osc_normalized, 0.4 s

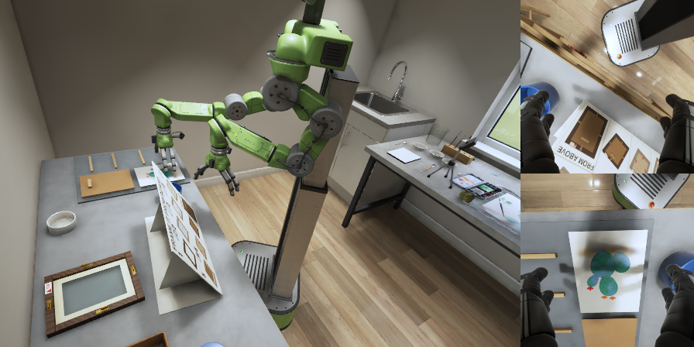R 560 5 83, 0 0 -100, -60 80 0, 126, tips 18 -88 137, 18 88 138, -18 88 138, -18 -88 137. L 274 178 141, 0 0 -100, -94 34 0, 126, tips 18 88 138, 18 -87 139, -18 -87 139, -18 87 138. Base. Camera 75 1102 845, 3 -83 -55, -98 -13 15

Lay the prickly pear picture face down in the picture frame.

[0.124, 0.109, -0.247, 0.000, 0.000, 0.000, -1.00, 0.000, 0.000, 0.000, 0.000, 0.000, 0.000, 0.000, 0.000, 0.000, 0.000, 0.000, 0.000, 0.000, 0.000, 0.000, 0.000, 0.000, 0.000, -1.00, 0.000, 0.000, 0.000, 0.000, 0.000, 0.000, 0.000, 0.000, 0.000, 0.000, 0.000, 0.000, 0.000, 0.000, 0.000]
